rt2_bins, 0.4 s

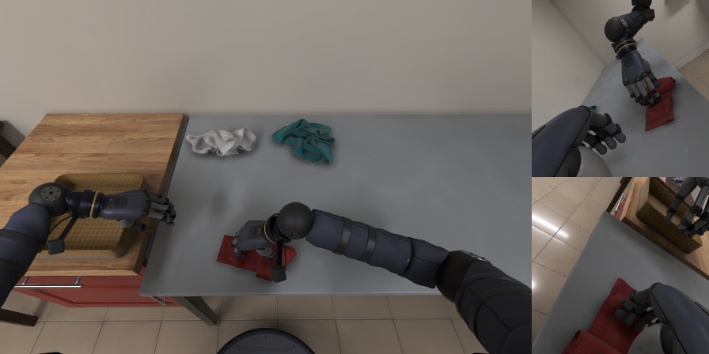R 363 29 833, -2 -9 -100, 21 97 -9, 56, tips 15 11 125, 21 82 126, 4 82 125, -12 82 122, -28 84 109. L 418 275 903, 7 -37 -93, -16 91 -38, 50, tips 15 -15 124, 21 -80 126, 4 -79 125, -12 -79 122, -28 -82 109. Base. Head 0 52. Camera 125 0 1477, 62 0 -79, 0 -100 0

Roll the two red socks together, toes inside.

0 128 129 131 134 126 128 84 128 127 127 128 128 128 128 128 128 128 128 128 128 128 128 128 128 128 128 128 128 123 128 128 128 128 128 128 128 128 128 128 128 128 128 128 128 128 128 128 128 128
